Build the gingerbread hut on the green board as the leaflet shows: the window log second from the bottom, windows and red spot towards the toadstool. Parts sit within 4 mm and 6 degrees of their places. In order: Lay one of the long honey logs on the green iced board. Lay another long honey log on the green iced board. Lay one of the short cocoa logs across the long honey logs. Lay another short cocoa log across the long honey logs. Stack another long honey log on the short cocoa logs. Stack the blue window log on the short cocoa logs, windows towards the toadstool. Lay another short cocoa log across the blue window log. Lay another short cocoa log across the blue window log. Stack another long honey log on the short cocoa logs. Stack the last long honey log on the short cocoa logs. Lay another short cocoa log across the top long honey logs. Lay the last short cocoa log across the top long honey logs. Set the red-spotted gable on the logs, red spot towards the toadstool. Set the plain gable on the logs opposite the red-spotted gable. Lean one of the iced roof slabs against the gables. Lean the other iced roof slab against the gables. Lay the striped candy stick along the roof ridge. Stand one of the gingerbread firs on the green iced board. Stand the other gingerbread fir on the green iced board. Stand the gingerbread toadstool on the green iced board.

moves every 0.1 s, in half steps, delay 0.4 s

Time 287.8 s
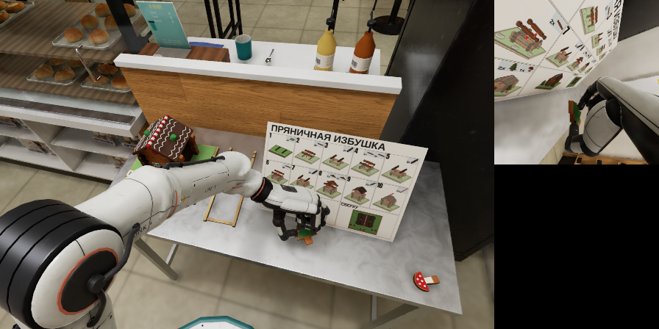C553 R522686325521586454596490526022t524537654i524596656m509564589r485561579l469560572e445565269

R403478537518510504500
R403478537518510506500
R401480539520510506500
R401480539520510504500
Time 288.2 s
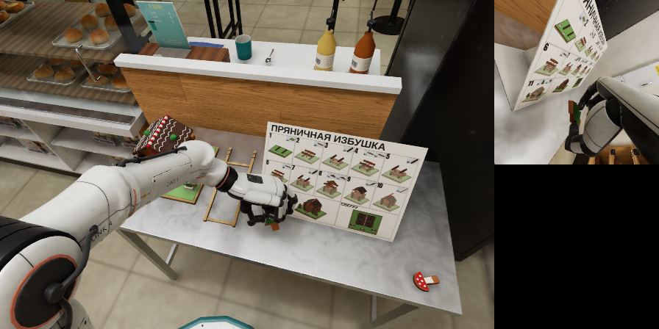C553 R500681334518593467598487517022t524537654i524596656m509564589r485561579l469560572e437563264

R401480539520510504500
R401482539520510504500
R401486541520510506500
R401488543520508506500
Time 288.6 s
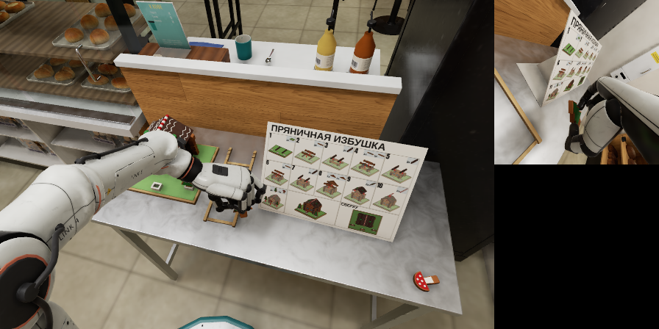C553 R479677343515597480599486508022t524537654i524596656m509564589r485561579l469560572e432562262

R403488543520508504500
R401490543520510504500
R401492545520510504500
R403494545520508504500
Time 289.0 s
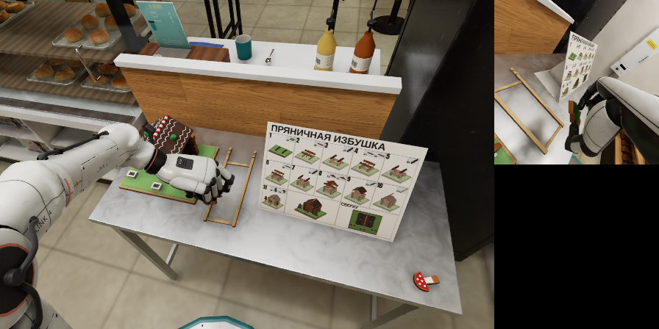C553 R457673352513599494599487499022t524537654i524596656m509564589r485561579l469560572e427562263

R403498547520508504500
R405500547520508504500
R405504549522508504500
R407506549522508504500
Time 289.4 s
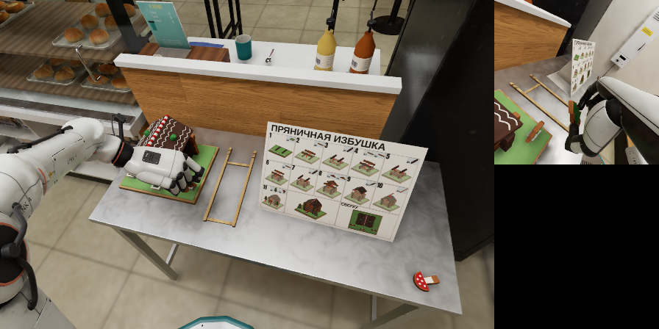C553 R436671363513599508599488490022t524537654i524596656m509564589r485561579l469560572e421564268

R407510551520508504500
R407512553520508504500
R409514553520508502500
R409516553520506502500
